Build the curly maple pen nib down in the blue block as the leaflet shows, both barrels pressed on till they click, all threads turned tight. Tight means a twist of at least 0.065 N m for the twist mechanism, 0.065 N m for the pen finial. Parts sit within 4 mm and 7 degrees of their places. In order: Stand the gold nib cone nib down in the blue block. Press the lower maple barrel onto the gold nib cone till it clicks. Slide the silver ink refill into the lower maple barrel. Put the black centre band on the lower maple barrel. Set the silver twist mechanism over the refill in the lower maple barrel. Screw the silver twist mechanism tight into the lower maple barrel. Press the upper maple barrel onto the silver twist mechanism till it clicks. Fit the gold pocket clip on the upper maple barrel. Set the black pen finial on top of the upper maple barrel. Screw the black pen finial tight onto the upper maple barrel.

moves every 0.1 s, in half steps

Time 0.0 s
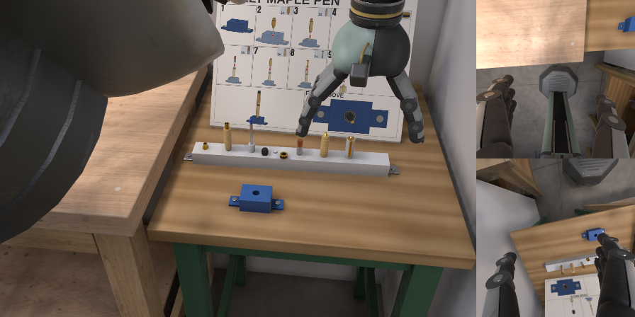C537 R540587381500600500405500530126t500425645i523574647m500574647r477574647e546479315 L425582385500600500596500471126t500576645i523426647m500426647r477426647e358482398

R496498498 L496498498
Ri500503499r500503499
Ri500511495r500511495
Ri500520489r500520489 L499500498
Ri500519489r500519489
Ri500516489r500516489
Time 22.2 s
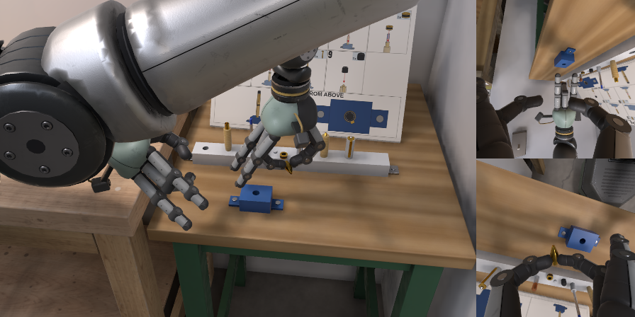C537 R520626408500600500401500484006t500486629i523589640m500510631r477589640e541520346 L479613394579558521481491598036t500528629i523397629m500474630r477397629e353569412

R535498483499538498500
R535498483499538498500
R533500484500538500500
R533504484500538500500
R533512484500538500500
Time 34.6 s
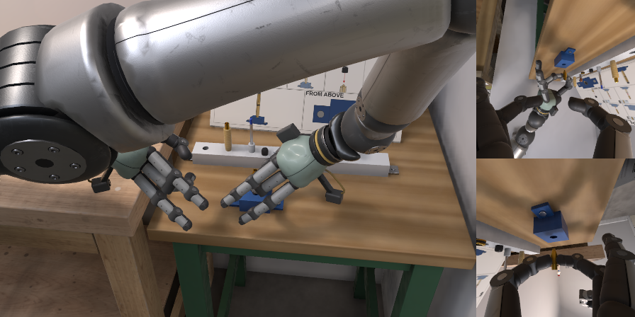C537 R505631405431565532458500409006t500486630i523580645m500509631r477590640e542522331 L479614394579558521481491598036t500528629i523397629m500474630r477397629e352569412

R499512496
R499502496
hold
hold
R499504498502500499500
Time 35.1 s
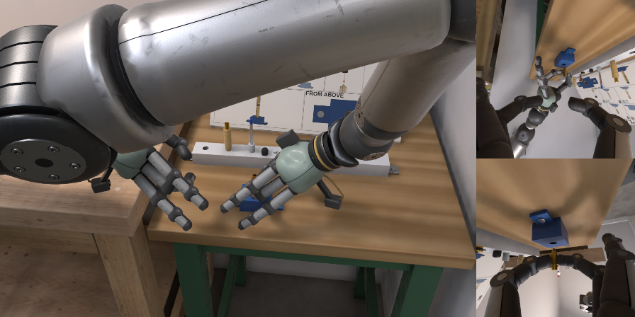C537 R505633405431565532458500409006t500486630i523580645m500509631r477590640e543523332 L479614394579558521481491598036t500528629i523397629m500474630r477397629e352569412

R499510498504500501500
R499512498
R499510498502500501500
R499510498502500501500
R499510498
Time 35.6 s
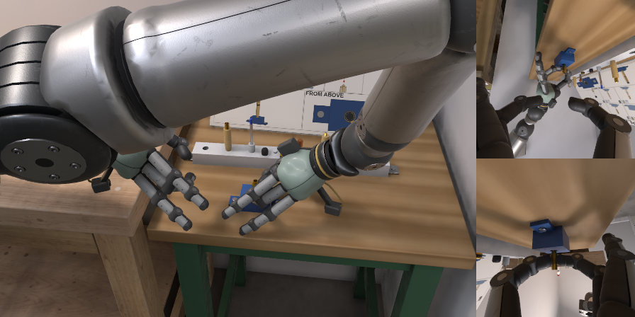C537 R505636405431564533458502409006t500486630i523580645m500509631r477590640e544526333 L479614394579558521481491598036t500528629i523397629m500474630r477397629e352569412

hold
hold
hold
Rt500502499m500496498
Rt500499500m500499500
Rm500501500
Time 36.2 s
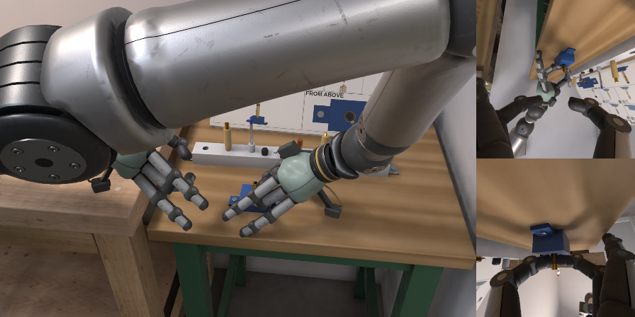C537 R505637405431564533458502409006t500485630i523580645m500509631r477590640e544526333 L479614394579558521481491598036t500528629i523397629m500474630r477397629e352569412

Rt500499500
Rt500498500i500504498m500504500r500502498
Rt500496500i500512493m500507500r500507495
Rt500493500i500517489m500509500r500508494
Rt500490501i500516489m500511500r500509493
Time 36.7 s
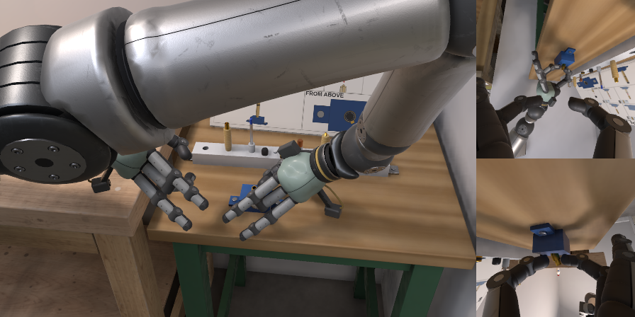C537 R505637405431564533458502409019t500480630i523593637m500517631r477597635e544526333 L479614394579558521481491598036t500528629i523397629m500474630r477397629e352569412

Rt500493500i500511492
Rt500496499i500506495
Rt500499499i500503497r500503497
Ri500502498
Ri500504497r500503497
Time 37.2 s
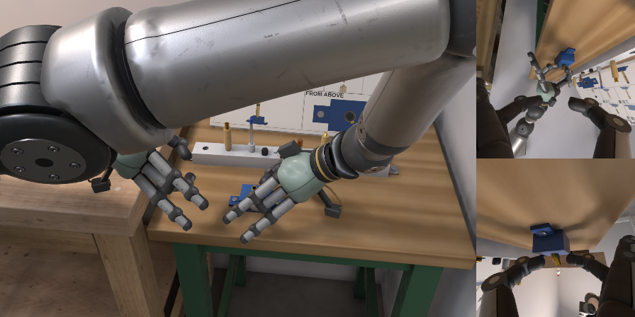C537 R505637405431564533458502409030t500475629i523600632m500523631r477599632e544526333 L479614394579558521481491598036t500528629i523397629m500474630r477397629e352569412

hold
Ri500502498r500503497
hold
hold
R503486495r500503498
R506476494
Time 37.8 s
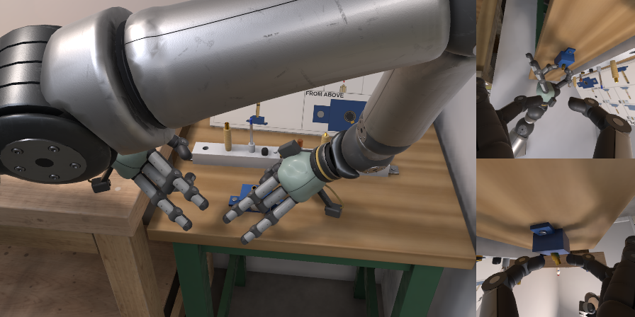C537 R506636405431564533458502409030t500475629i523603629m500523631r477599632e544525333 L479614394579558521481491598036t500528629i523397629m500474630r477397629e352569412

R508472493r500504496
R508474493r500502498
R505482494
hold
hold
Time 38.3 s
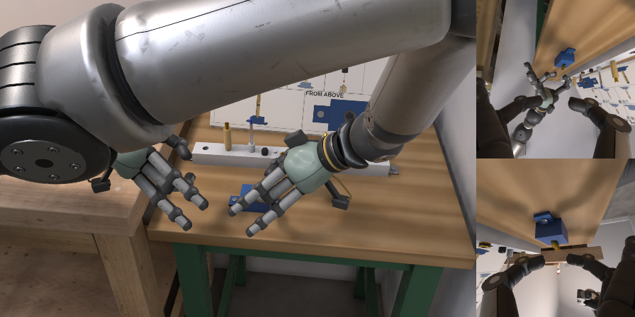C537 R508631404431564533458502409030t500475629i523603629m500523631r477602629e542521331 L479614394579558521481491598036t500528629i523397629m500474630r477397629e352569412

hold
R498484499t500504500m500496500
R498470499t500501500m500498499
R497468497501496496500t500503499i500497503m500495498r500497503
R498472499503492491500t500502500i500501500m500497500r500501500
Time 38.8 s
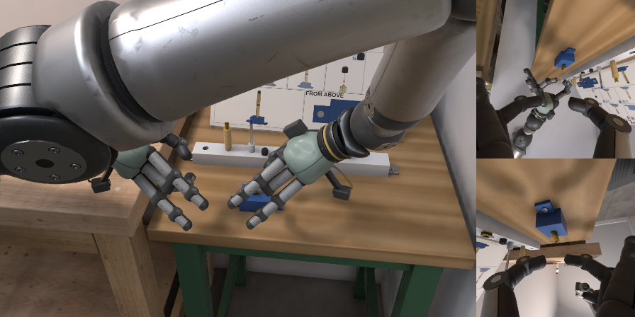C537 R508626404431565532460504408024t500478629i523602630m500519630r477602630e541518329 L479613394579558521481491598036t500528629i523397629m500474630r477397629e352569412

R498480499507488483500t500499500i500500499m500499500
R498486499510482476500t500502499i500499501m500496499r500499501
R496488501508478472500t500502500i500501499m500499500r500501499
R494490502508478472500t500501500i500502498m500498500r500501499
R494492500508478472500t500503499i500499500m500496499r500498501
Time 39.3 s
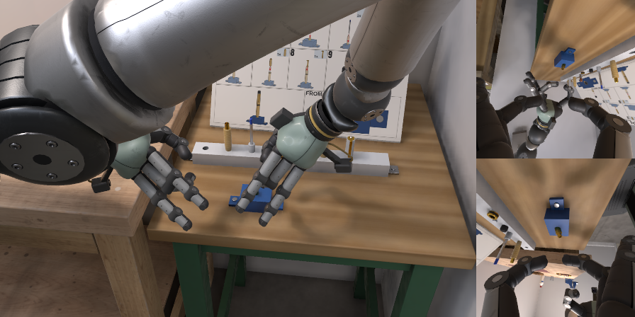C537 R507623404443578527480519404020t500479629i523600632m500517630r477601631e537509331 L479614394579558521481491598036t500528629i523397629m500474630r477397629e352569412

R496492499508478472500t500501500i500503497m500501500r500502498
R496494499506476473500i500503498m500502501
R496496499505474474500i500505496r500503498
R496496499505474474500r500504496
R494496500505476475500r500502498
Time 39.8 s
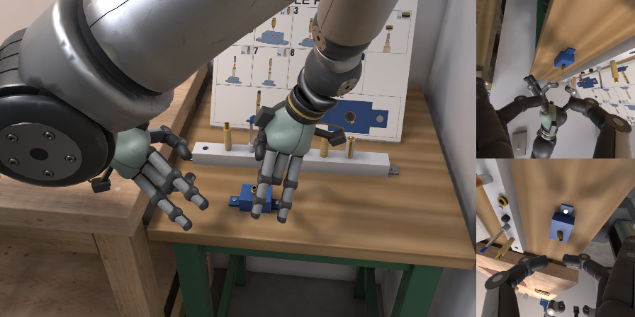C537 R507623404459589519509525404020t500480629i523602630m500518631r477602630e533502336 L479614394579558521481491598036t500528629i523397629m500474630r477397629e353569412

R496496499503476476500
R494498500499472477500
R494498500499472477500
R494498500499472475500
R496498499499472477500i500501499
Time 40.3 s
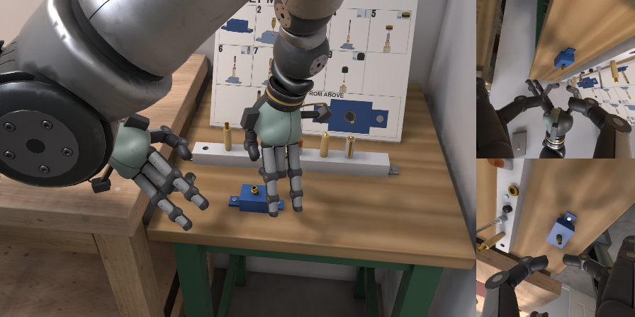C537 R506623405476597511540520410020t500480629i523602630m500518631r477603629e528496344 L479614394579558521481491598036t500528629i523397629m500474630r477397629e353569412

R496500499497472478500
R496504499496472478500
R496504501496472478500e495506537
R494506500496472478500i500502498
R493508498494472481500e496510541
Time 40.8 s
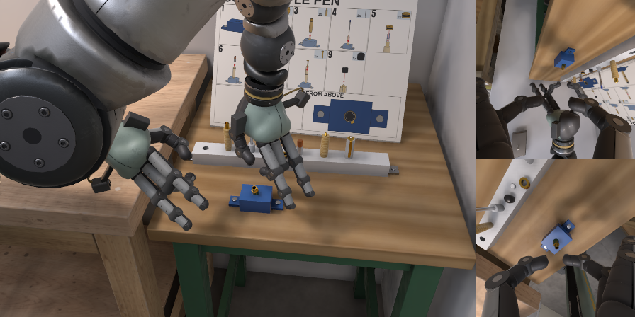C537 R506625405495600502565505424020t500480629i523601631m500518631r477603629e524495355 L479614394579558521481491598036t500528629i523397629m500474630r477397629e353569412

R496512499495480485500e504518534
R498516499497488490500e512524526
R499520498499494496500
R499522498
hold
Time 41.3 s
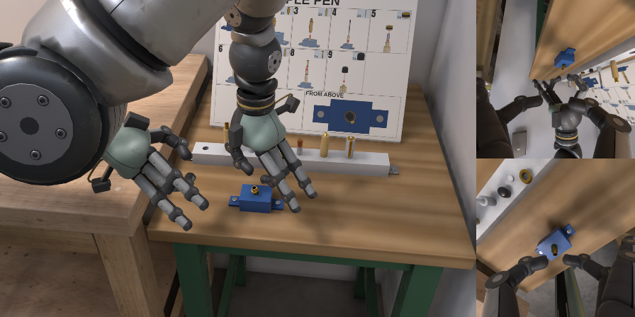C537 R506630405500600500572500430020t500480629i523601631m500518631r477603629e526499361 L479614394579558521481491598036t500528629i523397629m500474630r477397629e353569412

R497502497
hold
hold
R498500499500516500500t500499500m500502500
R498502499500534500500t500498500
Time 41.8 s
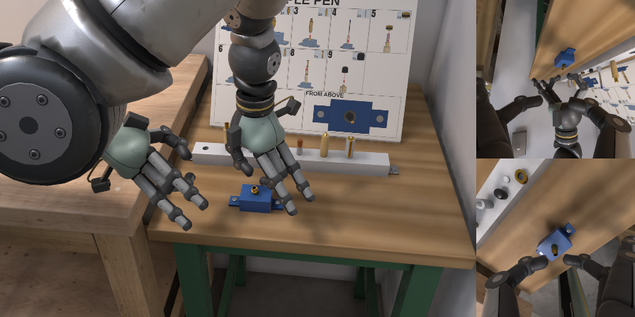C537 R506630405500600500565500424021t500480629i523601631m500519631r477603629e527500361 L479614394579558521481491598036t500528629i523397629m500474630r477397629e353569412

R497504497500540500500m500502500
R497502497500538500500
R497502497500538500500
R497502497502538499500
R497504497501540498500
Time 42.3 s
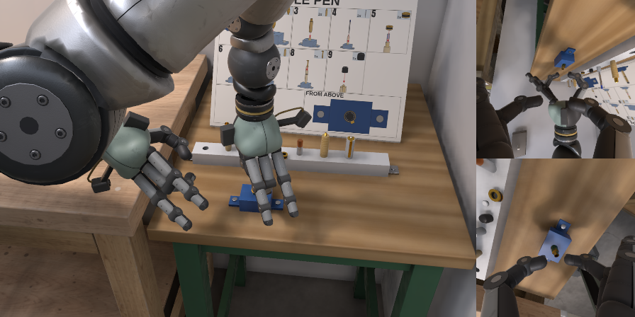C537 R505632405500600501533501406024t500478629i523601631m500520631r477603629e529503360 L479614394579558521481491598036t500528629i523397629m500474630r477397629e353569412

R497504497499538498500e502508508
R497506497500532500500
R497512497500526500500
R498522494500514500500
R499526496500504500500
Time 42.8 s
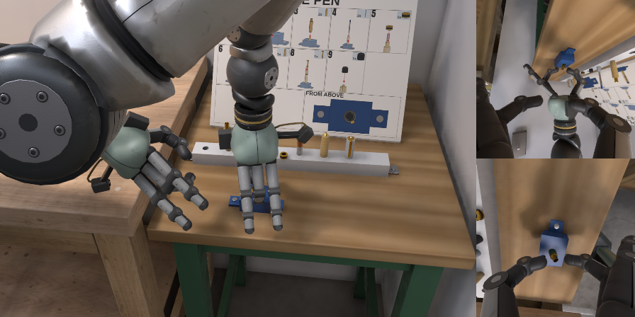C537 R505636404501600500510500401024t500478629i523601631m500520631r477603629e531507362 L479614394579558521481491598036t500528629i523397629m500474630r477397629e353569412

R500516500
hold
hold
hold
R497496497500500487500
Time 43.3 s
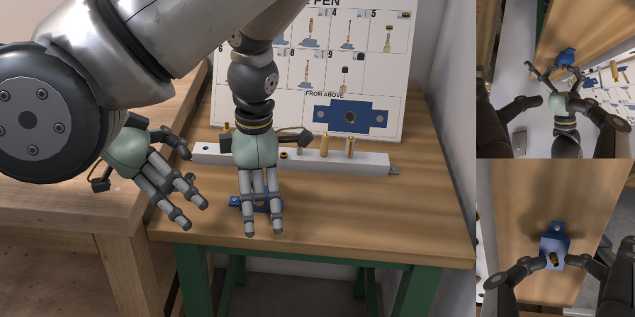C537 R505638404502600500510500400024t500478629i523601631m500520631r477603629e531509363 L479614394579558521481491598036t500528629i523397629m500474630r477397629e353569412

R497494497503500476500
R494494500504500472500
R494496500503500474500
R496496499502500485500
hold
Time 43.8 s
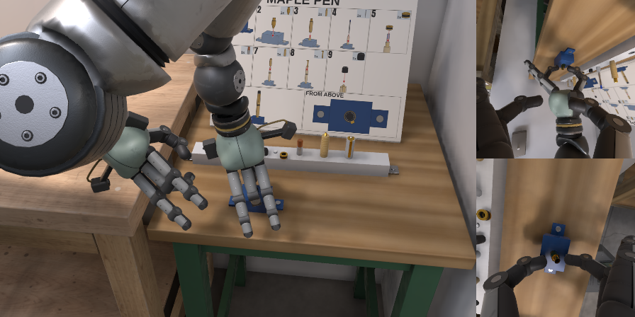C537 R505637405521598503510500401024t500478629i523601631m500520631r477603629e523506376 L479614394579558521481491598036t500528629i523397629m500474630r477397629e353569412

R501498496
hold
Rt500503500i500502498m500498500
Rt500506500m500495500
R498498499m500495500
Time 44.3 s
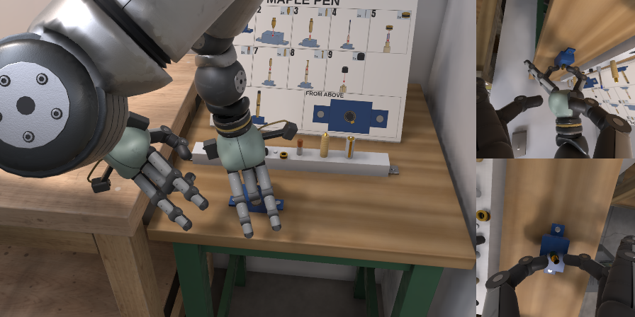C537 R505637405521598503510500401018t500482629i523601631m500517631r477603629e523506376 L479614394579558521481491598036t500528629i523397629m500474630r477397629e353569412

Ri500502498m500495500
Rt500503500m500495500
Rm500495500
Rt500503500m500495500
Rt500504500m500495500
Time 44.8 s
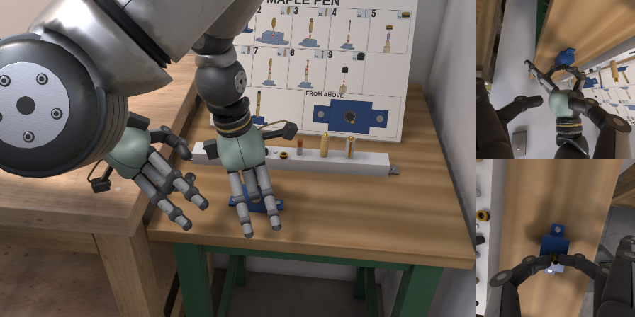C537 R505637405521598503510500401008t500485629i523600632m500511631r477603629e523506376 L479614394579558521481491598036t500528629i523397629m500474630r477397629e353569412

Rt500500499m500499499
Rt500501498i500501499m500496497r500497502
R499496496t500503497i500497502m500494496r500494505
R499488496i500494505m500495497r500494505
R499478496t500504498i500494505m500495498r500494505
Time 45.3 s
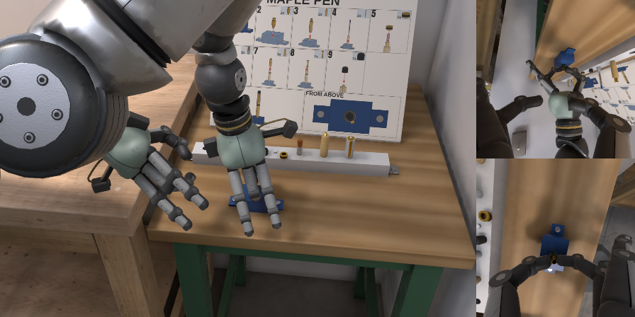C537 R505635405521598502510500401006t500485628i523594637m500509630r477597634e523505375 L479614394579558521481491598036t500528629i523397629m500474630r477397629e353569412

R499476498501494502500i500496503r500494505
R499480498504486507500i500496503r500493505
R499488498507478510500t500505498r500493504e526500448
R500494500508472514500r500493504e530506441
R501496498507468517500m500494497r500493504
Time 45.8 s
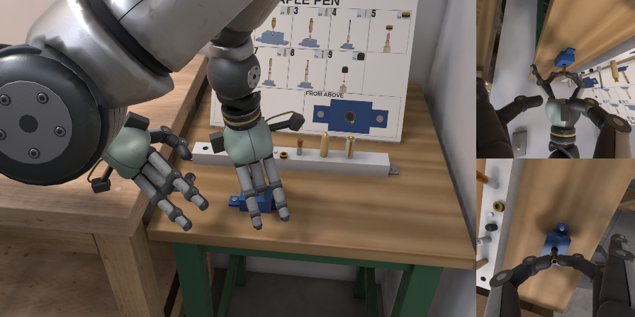C537 R505632405511599510528507404006t500486629i523590640m500509631r477587640e528503363 L479614394579558521481491598036t500528629i523397629m500474630r477397629e353569412

R501496498509468516500i500499501r500493504
R501498498509468516500r500493504
R502498499509468516500
R502496499509468516500
R502496499509470516500
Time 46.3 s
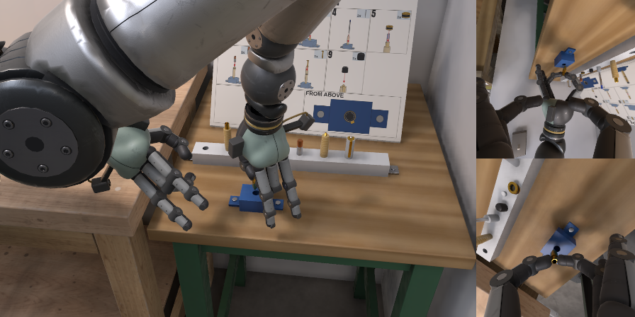C537 R506632405491598519553521418006t500486629i523589640m500509631r477579645e534505347 L479614394579558521481491598036t500528629i523397629m500474630r477397629e353569412

R501496498505482509500
hold
R498498499
R498498499500500500500
R498500499
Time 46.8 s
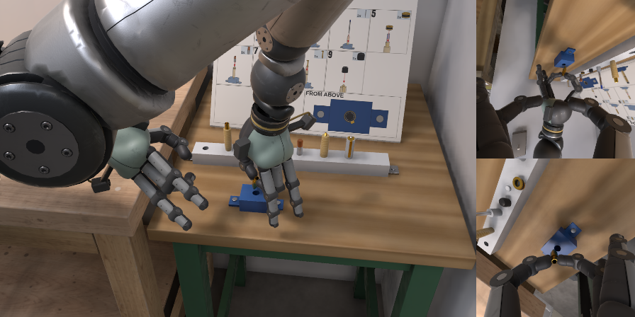C537 R506632405487597519557523421006t500486629i523589640m500509631r477579645e534505344 L479614394579558521481491598036t500528629i523397629m500474630r477397629e353569412

R499504498495500504500
R499508498492498507500
R499510498
R499512496
R497510497
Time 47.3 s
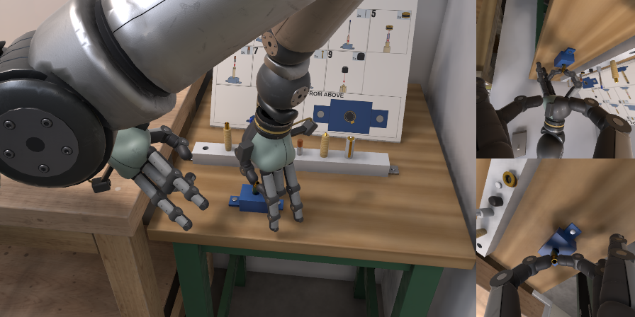C537 R506635405484598515557522421006t500486629i523589640m500509631r477579645e535508346 L479614394579558521481491598036t500528629i523397629m500474630r477397629e353569412

R498506499500500500500
R499502498e500502508
R499502498
R501502496
R500500494
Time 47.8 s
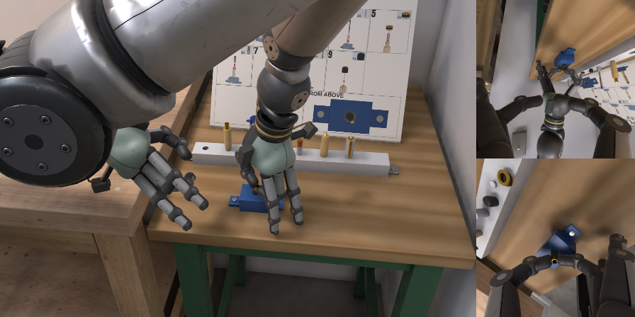C537 R506636405484598515557522421006t500486629i523589640m500509631r477579645e536509347 L479614394579558521481491598036t500528629i523397629m500474630r477397629e353569412

R501498496493500496500
R498500499484500490500
R496500501481502485500
R496500501478502484500
R496500501479500485500
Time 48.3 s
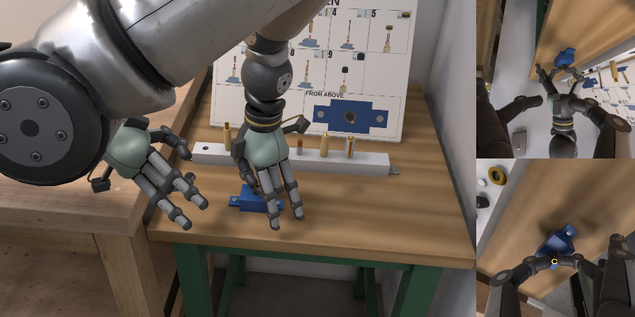C537 R506637405495600499558503418006t500486629i523589640m500509631r477579645e534510357 L479614394579558521481491598036t500528629i523397629m500474630r477397629e353569412

R496502501483500486500
R496502499491500492500
R498504499
R499504498
R498504499
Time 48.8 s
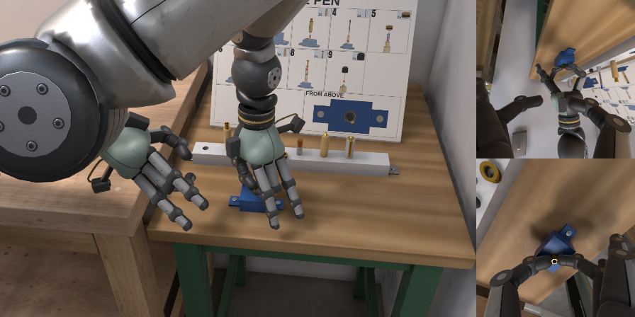C537 R506638405499600494558495418006t500486629i523589640m500509631r477579645e532511366 L479614394579558521481491598036t500528629i523397629m500474630r477397629e353569412

hold
hold
R499500498
hold
Rt500503498m500495498
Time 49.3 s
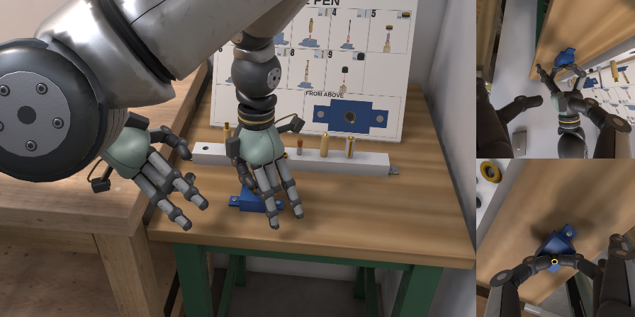C537 R506638405499600494558495418006t500486629i523589640m500509631r477579645e532511366 L479614394579558521481491598036t500528629i523397629m500474630r477397629e353569412

Rt500501499m500498499
Rt500499500m500501500
hold
Rt500499500
Rt500498500m500502500
Rt500496500m500504500
Rt500493500i500505497m500508500r500508496
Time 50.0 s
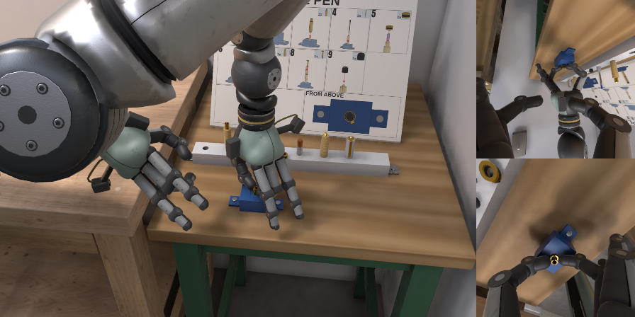C537 R506638405499600494558495418012t500483629i523589640m500513631r477579645e532511366 L479614394579558521481491598036t500528629i523397629m500474630r477397629e353569412

Rt500491501i500507495m500508500r500514492
Rt500492501i500509493r500513492
Rt500493501r500511492
Ri500507494r500510492
R498496499i500507494r500509493
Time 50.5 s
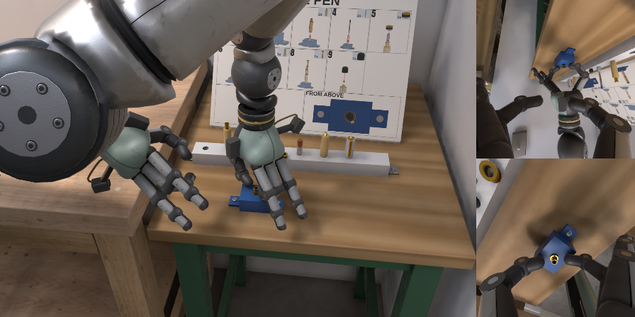C537 R506638405499600494558495418028t500474629i523597634m500520631r477598633e532511366 L479614394579558521481491598036t500528629i523397629m500474630r477397629e353569412

R498476499t500498501i500507494r500506495
R496456501t500501500i500504496
R489442520502500499500t500504500i500502498
R482440543504500499500t500505500r500503497
R474446564504498499500
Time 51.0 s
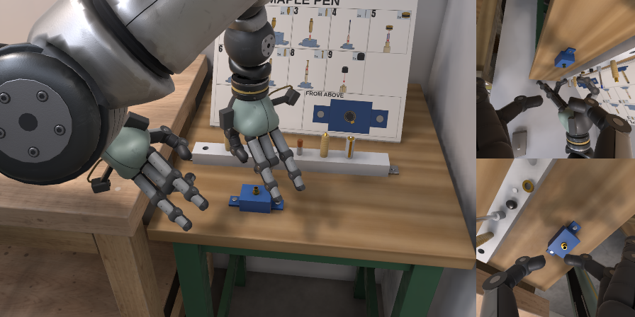C537 R503626412500600496558497418026t500477629i523602629m500520631r477600632e529504364 L479613394579558521481491598036t500528629i523397629m500474630r477397629e353569412

R470454574504498499500
R470456574504500499500
R470456574504500501500
R471466569504500501500e472498540
R473478563504500499500e479510542
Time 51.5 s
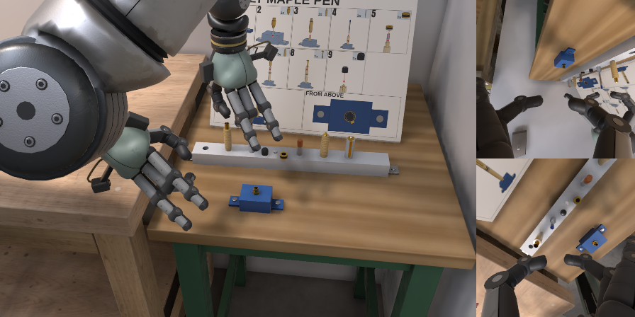C537 R495615433500600499558499419024t500478629i523602629m500520631r477600631e519500374 L479614394579558521481491598036t500528629i523397629m500474630r477397629e353569412

R479498548504500499500e483514541
R485512534e491518532
R493510517e499518519
hold
hold
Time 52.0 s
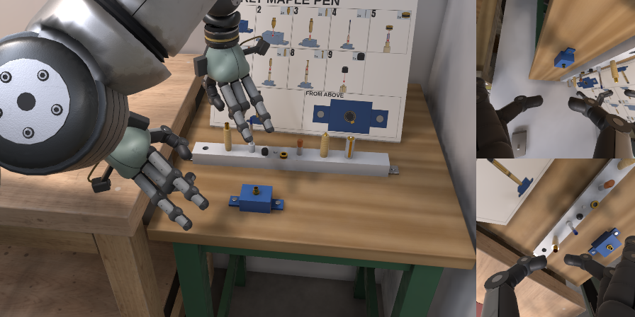C537 R493617439500600500558500419024t500478629i523602629m500520631r477600631e518503381 L479614394579558521481491598036t500528629i523397629m500474630r477397629e353569412

hold
R499516496
R499532496
R499538498
R499534498
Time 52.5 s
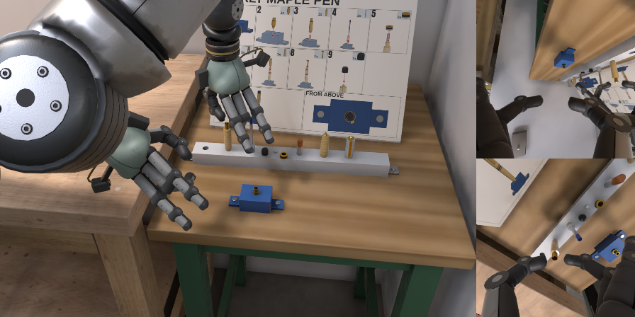C537 R493624439500600500558500419024t500478629i523602629m500520631r477600631e518506383 L479614394579558521481491598036t500528629i523397629m500474630r477397629e353569412

R499520496
hold
hold
hold
Rm500498500r500502498
Rt500504500m500495500
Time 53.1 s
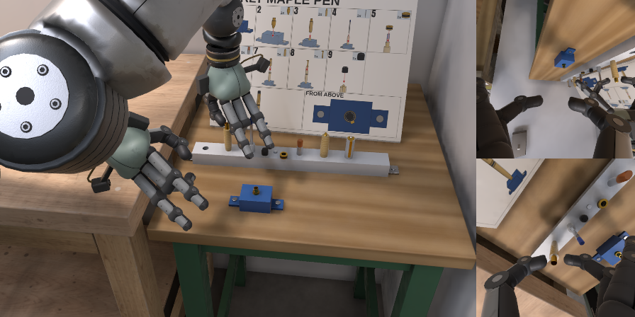C537 R493626439500600500558500419023t500478629i523602629m500519631r477600631e518507384 L479614394579558521481491598036t500528629i523397629m500474630r477397629e353569412

Rm500495500
Rt500504500m500495500
Rt500504500m500495500
Rm500495500
Rt500504499m500495500
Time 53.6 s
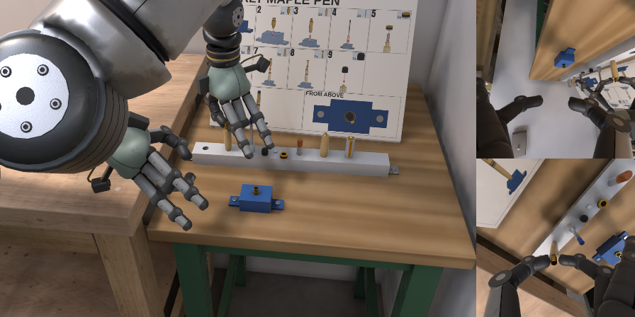C537 R493626439500600500558500419010t500483630i523602629m500511631r477600632e518507384 L479614394579558521481491598036t500528629i523397629m500474630r477397629e353569412

Rt500504499m500495500
Rt500500499m500499499
Rt500503498i500498502m500494496r500502498
Rt500506495i500494505m500488492r500499501
Rt500509494m500485490r500496504
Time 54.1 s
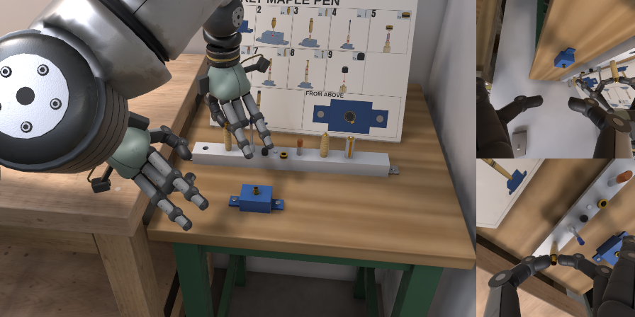C537 R493626439500600500558500419009t500484629i523599632m500510631r477598633e518507384 L479614394579558521481491598036t500528629i523397629m500474630r477397629e353569412

R498494499i500494505r500494505
R498480499t500510494i500494505m500484490r500493505
R498466499i500493505r500494504
R497458497500498500500i500493505r500495503
R500456494500492500500r500495503
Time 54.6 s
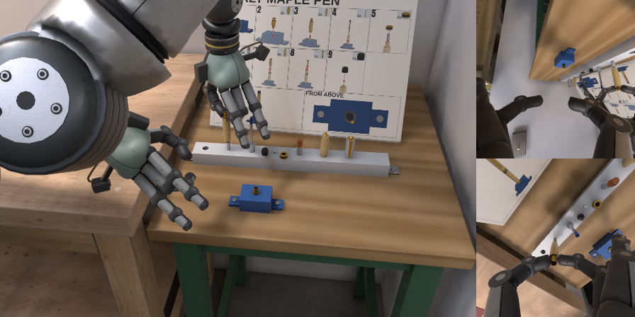C537 R493619439500600500559500420009t500484629i523590639m500510631r477589640e518504382 L479614394579558521481491598036t500528629i523397629m500474630r477397629e353569412

R506466477499484498500i500496503r500494503
R513480459499476498500r500494503
R520490442498470499500i500499500r500495503
R523496432498466499500i500501499r500495503
R524500428498464499500
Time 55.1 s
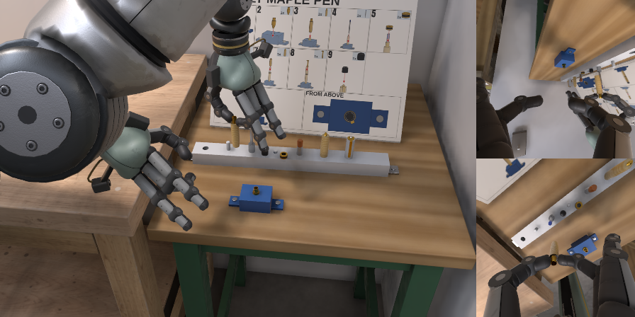C537 R498615425502600499579498438009t500484629i523585643m500510631r477581644e522500371 L479614394579558521481491598036t500528629i523397629m500474630r477397629e353569412

R525500425497466497500
R526500427499468496500
R525500430499466498500
R519506440498468499500
R515512452497472497500
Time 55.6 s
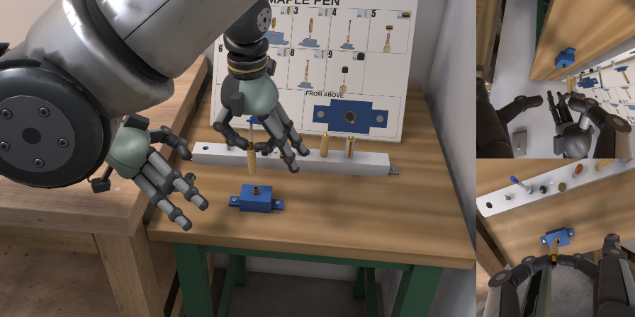C537 R505617407504600499594496466009t500484629i523584643m500510631r477579645e529501355 L479613394579558521481491598036t500528629i523397629m500474630r477397629e353569412

R509522474497478497500
R502528491498484499500
R499518496
R499504498500498500500
hold
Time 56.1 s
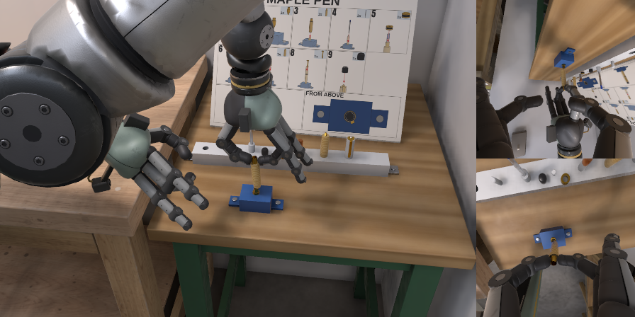C537 R506621405505600498597495475009t500484629i523584643m500510631r477579645e530502356 L479614394579558521481491598036t500528629i523397629m500474630r477397629e353569412

hold
R499500498504500505500
R500504500505500511500
R500506500504500507500
R499506498
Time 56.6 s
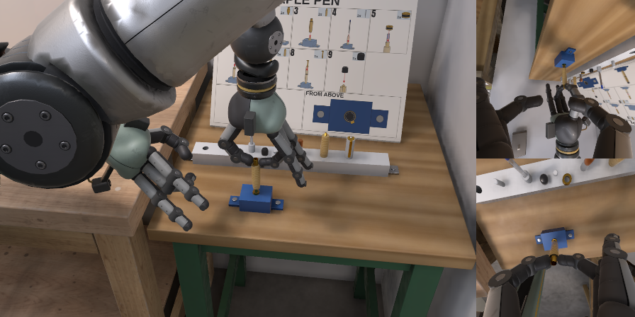C537 R506623405500600500597500475008t500484629i523584643m500510631r477579645e533505352 L479614394579558521481491598036t500528629i523397629m500474630r477397629e353569412

hold
hold
hold
hold
Rt500512493i500505497m500481487r500501499
R498500499t500518488m500474479
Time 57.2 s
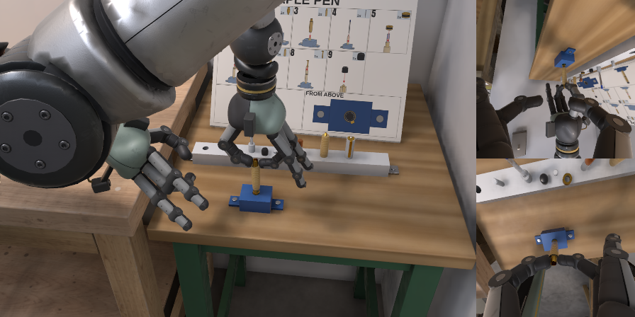C537 R506623406500600500597500475008t500484629i523586642m500510631r477579645e533505352 L479614394579558521481491598036t500528629i523397629m500474630r477397629e353569412

R497504497t500519487m500472477
R497510497t500520487r500499500
R499514496r500498501
R499518496
R499520496
